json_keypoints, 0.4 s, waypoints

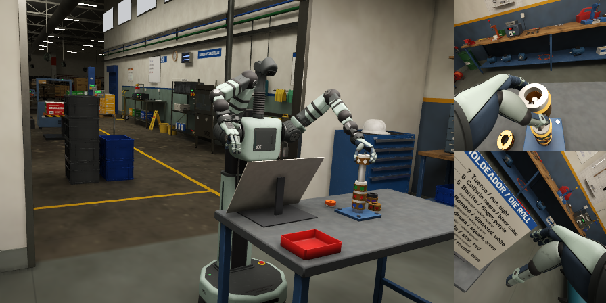R 385 -350 296, 0 0 -100, 100 0 0, 81, tips 13 -10 103, 18 89 104, 3 90 105, -11 90 102. L 601 224 260, 31 -52 -80, -86 -51 0, 53, tips 12 -3 105, 19 -68 105, 5 -69 105, -8 -36 47. Base. Camera 1774 -1181 546, -85 50 -16, 49 87 5
{"right": {"points": [385.4, -349.8, 415.5, 334.8, -349.8, 295.6, 435.4, -349.9, 295.4], "thumb": [12.5, -10.3, 103.3], "index": [17.8, 89.0, 104.3], "middle": [3.3, 89.6, 105.3], "ring": [-10.5, 89.9, 102.2]}, "left": {"points": [564.0, 286.6, 355.0, 570.2, 205.5, 259.6, 632.5, 242.7, 259.6], "thumb": [11.7, -2.9, 105.1], "index": [19.3, -67.6, 105.1], "middle": [5.0, -68.5, 105.1], "ring": [-8.1, -35.6, 46.7]}, "base": [0.0, 0.0, 0.000]}

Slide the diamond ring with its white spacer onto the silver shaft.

{"right": {"points": [385.3, -350.5, 415.3, 334.8, -350.5, 295.4, 435.4, -350.6, 295.2]}, "left": {"points": [563.8, 286.2, 324.1, 576.3, 209.0, 228.6, 625.8, 238.5, 228.6], "thumb": [13.6, -31.2, 101.8], "index": [18.9, -53.2, 102.2], "middle": [4.5, -53.0, 100.7], "ring": [-8.1, -35.2, 47.0]}, "base": [-0.2, 0.1, 0.000]}
